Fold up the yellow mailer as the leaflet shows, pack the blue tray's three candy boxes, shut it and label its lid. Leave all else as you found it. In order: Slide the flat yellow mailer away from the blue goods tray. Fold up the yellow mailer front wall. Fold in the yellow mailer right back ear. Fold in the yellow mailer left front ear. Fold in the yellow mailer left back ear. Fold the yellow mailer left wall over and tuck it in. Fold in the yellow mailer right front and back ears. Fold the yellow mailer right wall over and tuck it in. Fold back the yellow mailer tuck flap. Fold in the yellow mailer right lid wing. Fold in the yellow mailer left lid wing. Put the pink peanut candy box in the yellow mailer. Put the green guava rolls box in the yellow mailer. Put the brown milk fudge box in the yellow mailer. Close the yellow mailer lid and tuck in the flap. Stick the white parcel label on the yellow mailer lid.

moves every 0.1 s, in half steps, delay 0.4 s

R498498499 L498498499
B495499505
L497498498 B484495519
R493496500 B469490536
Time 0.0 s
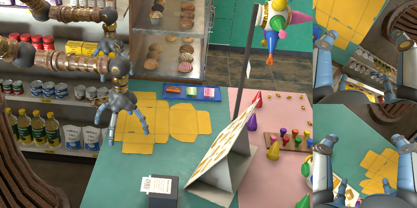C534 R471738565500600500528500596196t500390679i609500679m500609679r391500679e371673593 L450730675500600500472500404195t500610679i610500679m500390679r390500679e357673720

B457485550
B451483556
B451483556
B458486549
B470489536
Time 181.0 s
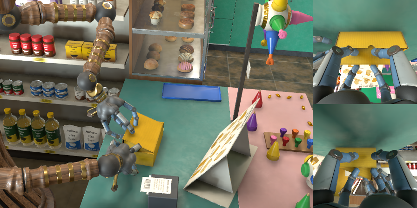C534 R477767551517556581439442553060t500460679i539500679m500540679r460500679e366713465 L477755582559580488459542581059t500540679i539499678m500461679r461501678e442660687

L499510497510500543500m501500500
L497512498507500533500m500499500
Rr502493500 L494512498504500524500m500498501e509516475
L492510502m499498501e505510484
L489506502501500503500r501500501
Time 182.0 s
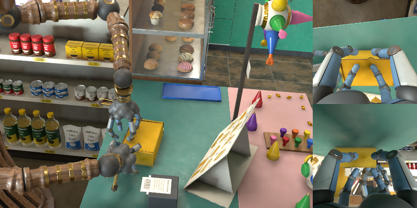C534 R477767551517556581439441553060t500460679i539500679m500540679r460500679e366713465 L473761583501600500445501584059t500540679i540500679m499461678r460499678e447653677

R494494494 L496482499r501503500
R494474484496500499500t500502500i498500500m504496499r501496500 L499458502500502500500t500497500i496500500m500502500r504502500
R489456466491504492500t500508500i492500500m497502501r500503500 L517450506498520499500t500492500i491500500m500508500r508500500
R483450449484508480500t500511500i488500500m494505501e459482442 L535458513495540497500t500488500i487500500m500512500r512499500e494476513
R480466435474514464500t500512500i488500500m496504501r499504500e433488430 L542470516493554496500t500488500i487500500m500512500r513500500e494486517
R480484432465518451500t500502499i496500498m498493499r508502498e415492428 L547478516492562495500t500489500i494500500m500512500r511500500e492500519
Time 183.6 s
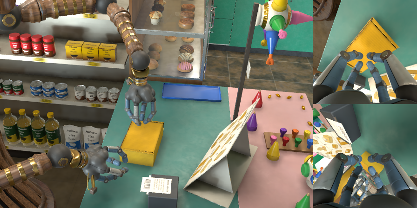C534 R473757523573555541442518579032t500476678i524500678m500527678r474500678e330719444 L491747589502599487530511595024t500521679i521500679m500478679r479500679e443648687

R537522465472516458500r491500505e479576617 L543486514494552494500e506512487
R541526470475514462500t500491505e485584641 L542484513496544495500e507512486
R524524482483512475500r495500502e493558605 L522490507497524498500e506510487
Re499520542
R496502495i501500500 L496498499
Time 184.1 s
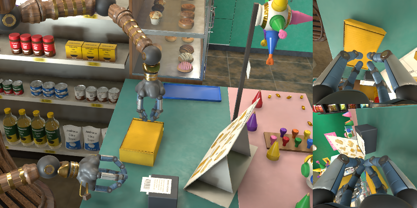C534 R478758511594529517469557576011t500484674i512500672m500514673r487500672e314739461 L501744593498598481570515570024t500522679i521500679m500478679r478500679e442651688

hold
hold
hold
R500500500
hold
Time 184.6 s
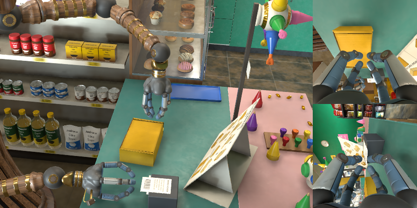C534 R483761507599514508484570570030t500475679i524500679m500525679r476500678e311750480 L506742594496598479583515553024t500522679i521500679m500478679r478500679e443652687

hold
R511502498
R525506498
R532508499
R530506498
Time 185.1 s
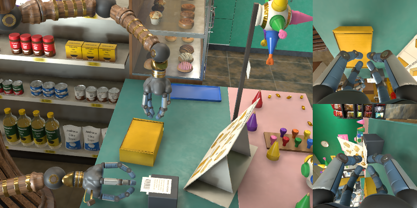C534 R484761507599514508485570570030t500475679i524500679m500525679r476500678e312750480 L507742594496598479583515554024t500522679i521500679m500478679r478500679e443652687

R527504499
R525504498500500500500t500503500i498500500m500497500r502500500
R516502498t500505500i495500500m500495500r504500500
Rt500505500m500494500
Rt500505500i495500500m500494500r505500500
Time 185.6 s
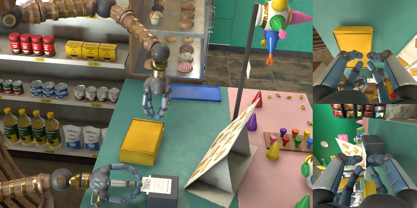C534 R491763507599514508484570570030t500475679i524500679m500525679r476500678e318749481 L507742594496598480583515554024t500522679i521500679m500478679r478500679e443652687

Rt500505500i495500500m500494500r505500500
Rt500505500i495500500m500494499r505500500
Rt500505500i495500500m500494499r505500500
Rt500505500i495500500m500494500r505500500
Rt500505500i495500500m500495500r505500500
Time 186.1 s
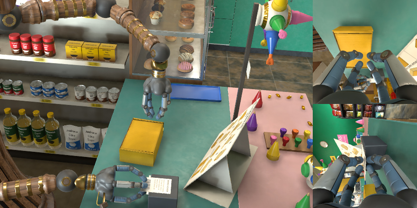C534 R495764506599514508484570570019t500481679i520500679m500519679r479500679e322748481 L507742594496598480583515554024t500522679i521500679m500478679r478500679e443652687

Rt500501500i494500500m500497500r505500500
Rt500500499i494500499m500500499r506500500
Rt500503498i497500498m500496498r503500498
Rt500508497i492500495m500490495r507500495
Rt500511495i486500491m500484492r513501491
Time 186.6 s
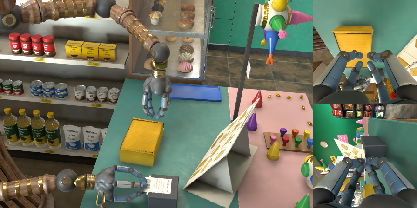C534 R495764506599514508484570570006t500487680i514500680m500512680r486500679e322749481 L507742594496598480583515554024t500522679i521500679m500478679r478500679e443652687

Rt500513493i484500490m500482490r516501490
Rt500510494i486500491m500485491r513500492
Ri487500492
Rt500510494i486500492m500485491r513500492
Rt500511494m500484491r514500492
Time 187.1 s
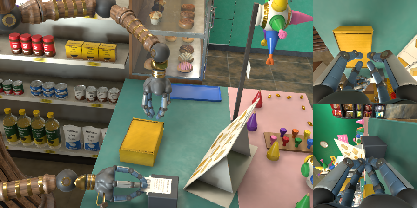C534 R495764506599514508484570570003t500489679i511500679m500511680r488500679e322749481 L507742594496598480583515554024t500522679i521500679m500478679r478500679e443652687

Ri485500491
hold
Rm500484490
R497496498
R497486498
R496476499
R496468499e506492487
R496462499e507490486
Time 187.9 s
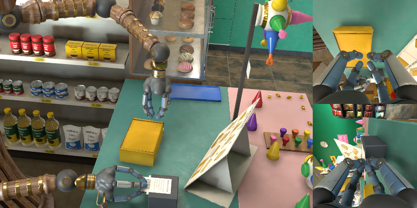C534 R495764506599514508484570570002t500489679i511500679m500511679r489500679e322749481 L507742594496598480583515554024t500522679i521500679m500478679r478500679e443652687

R499456497e513486480
R504448498e518484476
R506446499
R503448507
R492462538500500500500
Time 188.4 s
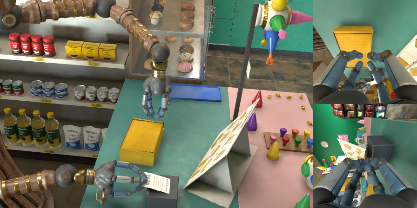C534 R495756507599514508484570570002t500489679i511500679m500510679r489500679e323747478 L506742594496598480583515554024t500522679i521500679m500478679r478500679e443652687

R481480573499502502500
R473490604501504503500
R471492622499506504500
R468496630499508504500r513500492
R468498627499508504500
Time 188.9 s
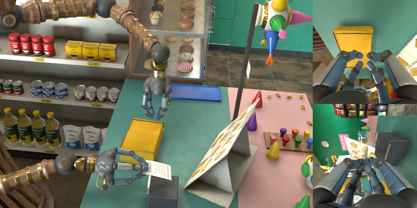C534 R495744512599515508484570570001t500489679i511500679m500510679r489500678e326744474 L507742594496598480583515554024t500522679i521500679m500478679r478500679e443652687

R468498622499506504500
R469498618499506504500e530502548
R470502616501506506500e540494538
R471502615501506503500e545490537
R475506601501504503500e542490534 L498498499
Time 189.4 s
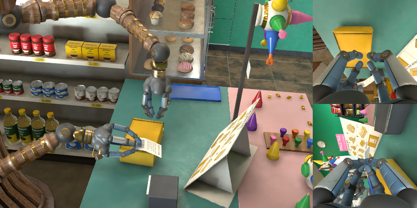C534 R487744546598520502484569570001t500489679i511500679m500510679r489500678e327753496 L507742595496598479583515554024t500522679i521500679m500478679r478500679e443652687

R480510578501502503500
R486506543
R494500513500500500500
hold
R497498498
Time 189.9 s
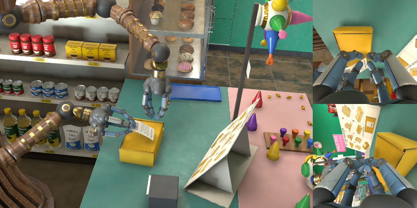C534 R480745577597524498485568571001t500489679i511500679m500510679r489500678e336752509 L507742594496598480583515554024t500522679i521500679m500478679r478500679e443652687

R498500499500500500500 L497498498502502501500
R510498499500512500500 L494500472512502510500e523520446
R524496499500524500500 L489504440525502524500e548534383
R524502499500522500500m499484491e559478524 L486508422531504530500e550542346
R515512495500514500500e531482515 L488506423531504530500e539540337
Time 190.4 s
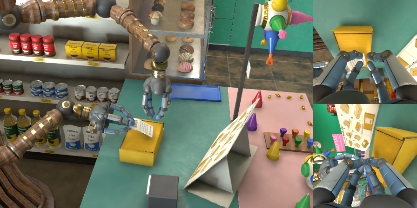C534 R479746580597524497485568571001t500489679i511500679m500510679r489500678e338752511 L507742594496598480583515554024t500522679i521500679m500478679r478500679e443652687

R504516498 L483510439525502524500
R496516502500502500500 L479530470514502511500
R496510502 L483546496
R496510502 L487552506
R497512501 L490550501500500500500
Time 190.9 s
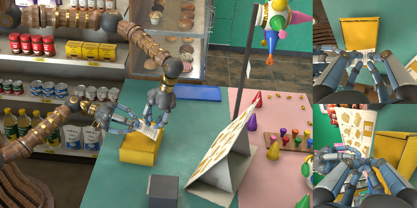C534 R485748579595524482496569573001t500489679i511500679m500510679r489499678e348748515 L504744579473596502580522555024t500522679i521500679m500478679r478500679e452660658

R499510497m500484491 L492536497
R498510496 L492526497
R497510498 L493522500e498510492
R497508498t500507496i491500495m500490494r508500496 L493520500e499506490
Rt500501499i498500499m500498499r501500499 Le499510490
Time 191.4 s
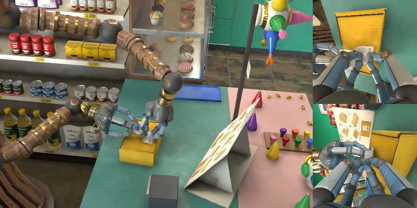C534 R484752580595524482496569573001t500489679i511500679m500510679r489499678e347748516 L501757578469595506580523556024t500522679i521500679m500478679r478500679e452668649

R498500499t500499500i501500500m500501500r499500500 Lt500505503m501499500
R500496500t500498500i502500500m500503500r498500500 Lt500506503
R498494499t500494500i506500500m500508500r493500500 Lt500508504r496502503
R498494499t500492499i508500499m499512499r492500499 L491514499t500509505r495503503
R492494502i507499499m500513499r493501500 Lt500510505
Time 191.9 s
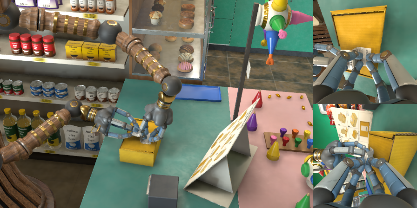C534 R484754580595524482496569573003t500488679i512500679m500511679r488499679e347748516 L501759578470595506580522556019t500517676i521500679m499479679r481499677e452669648

R479496503i506499500m500512501 Lt500512506r492503504
R468496505i502499500 Lt500513507r491503505
R462494507 Lt500514507r490503505
R457492508i499500500m499501501 Lt500516507r489503505
R450488508m499496500 Lt500516507r489502505
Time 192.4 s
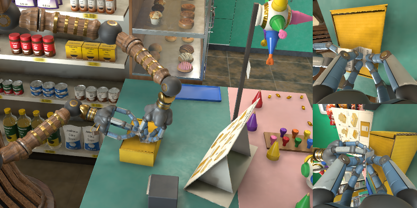C534 R483753580595524482496569573022t500480679i520500678m500521677r480500678e346748516 L500760577470595506580522556018t500516676i521500679m500478679r483499676e452669648

R441484510m500495500 L496514502t500517508r488502506
R436474511 Lt500518508r487502506
R430466512 Lt500519508r486502506
R424458515 Lt500520508r485502506
R433462511m500499500e460512514 Lt500521508
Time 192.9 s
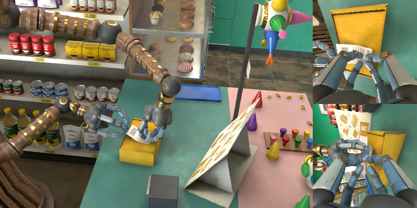C534 R471751582595525482496568573026t500479679i521500679m500524679r479500679e337753518 L500759577470595506580522555019t500517676i521500679m500478679r482500677e452669648

R465480506 Lt500521509r484501507
Lt500521509r484500507
Lt500521509r484500507
R501498498 Lr483500506
Lt500522508r483499506
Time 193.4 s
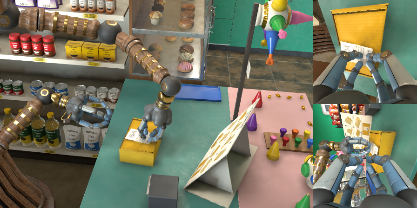C534 R452742586595525482496568573023t500479679i521500679m500521679r479500679e322758522 L500759577470595506580522555021t500519677i521500679m500478679r481501678e452669648

L497518505501500496500r483499507
L494518506498500482500t500522508r483499507
L490518505495500471500
L488518507493500467500
L488516504493500467500r483500506e486496562
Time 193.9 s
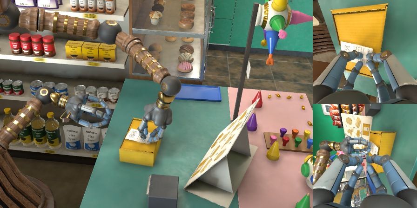C534 R452742585595524482496569573022t500479679i521500679m500521679r479500679e322758522 L500759577471595506581521555022t500519678i521500679m500478679r480501678e452669648

L490514505493498467500e487494553
L490512505493498467500r486500505e485494552
L488510504493500467500t500511504r489500504
L489508502494500472500t500506502r493501503
L493508500495500485500t500495499i502500501r500501501
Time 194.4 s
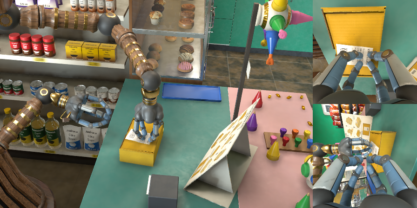C534 R452742586595524482496569573022t500479679i521500679m500521679r479500679e322758522 L498759578501600500584499555029t500526681i521500679m500478679r475500680e450666665

Lt500486495r511500496
Lt500486495m501498502r513500495
Lt500490496i504499502
L498500499501500503500r505500497
L498484499501500506500t500498499i505498503m501497503
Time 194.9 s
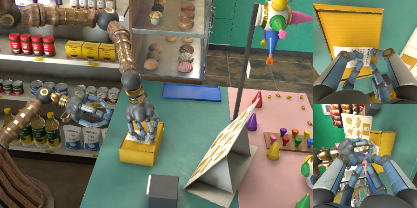C534 R452742586595524482496569573022t500479679i521500679m500521679r479500679e322758522 L497760578524597495581483555036t500535684i519501678m499480677r466500684e446665676

L489472502502500508500m501496502
L471474508503500514500i501500500m500499500
L456486512504500517500i498501499
L452498514504500517500m499501499e498494506
L455510514505500515500
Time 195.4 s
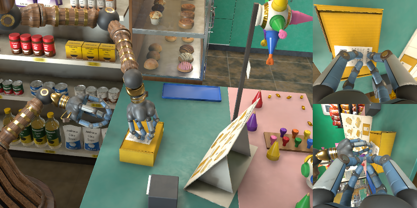C534 R453742585595525482496569573022t500479679i521500679m500521679r479500679e322758522 L497758578521598496582485555025t500522679i523500680m500478680r478500679e447664676

L470520509502500511500
L483526504500500507500
L493522500
L494516498502500501500
L490510501
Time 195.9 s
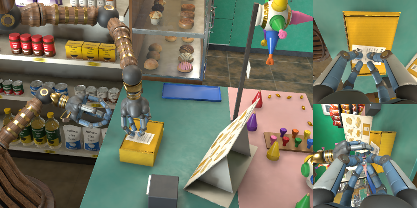C534 R452742586595524482496569573022t500479679i521500679m500521679r479500679e322758522 L486757582507600499583495555024t500522679i522500679m500478679r478500678e446662677

L487502501
L490482501i502499501m501499501
L494460501i502499501m501499501
L498448503
L506448513497500501500e497468515
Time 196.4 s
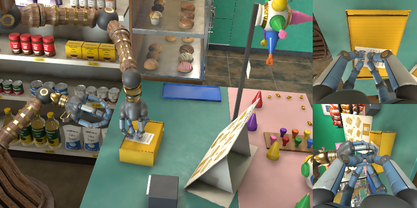C534 R452742586595524482496569573022t500479679i521500679m500521679r479500679e322758523 L484761582505600499584497555023t500521679i520501678m499479678r478500678e446665677

L520446539496500502500e488472533
L532444564493500503500e477476554
L541446577492500505500
L543450581491500506500
L543450581491500506500
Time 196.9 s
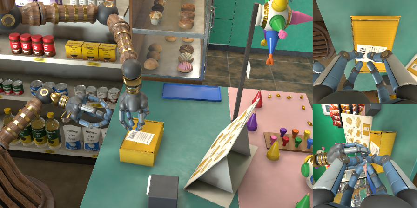C534 R452742585595524482496569573022t500479679i521500679m500521679r479500679e322758523 L485750585504600498584498555024t500522679i522500679m500478679r478500678e445659680

L541450579492500505500e472488544
Re501496498 L541450579492500505500e476482537
L535458568493500503500e484486525
L516478534
L503490507
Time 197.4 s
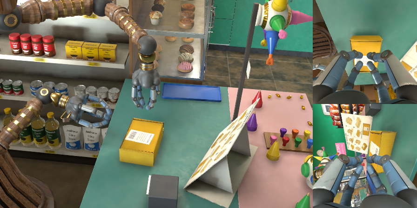C534 R453742586595524482496569573022t500479679i521500679m500521679r479500679e322758522 L496735607499599490583506555024t500522679i522500679m500478679r478500678e437654697

L498500496
hold
hold
hold
hold
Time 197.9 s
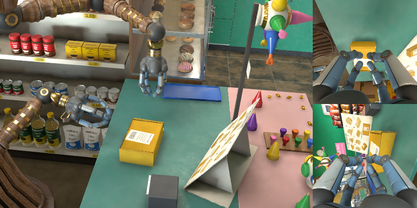C534 R453742586595524482496569573022t500479679i521500679m500521679r479500679e322758523 L503728618497599486583510554024t500522679i522500679m500478679r478500678e432651703

hold
hold
hold
hold
hold
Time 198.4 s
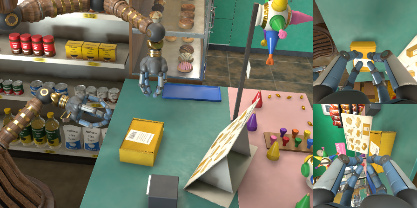C534 R453742586595524482496569573022t500479679i521500679m500521679r479500679e322758523 L503728618498599486583510554024t500522679i522500679m500478679r478500678e432651703

hold
hold
hold
hold
hold
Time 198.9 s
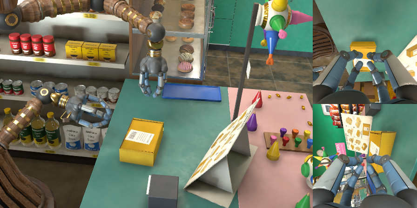C534 R453742586595524482496569573022t500479679i521500679m500521679r479500679e322758523 L503728618498599486583510554024t500522679i522500679m500478679r478500678e432651703

done
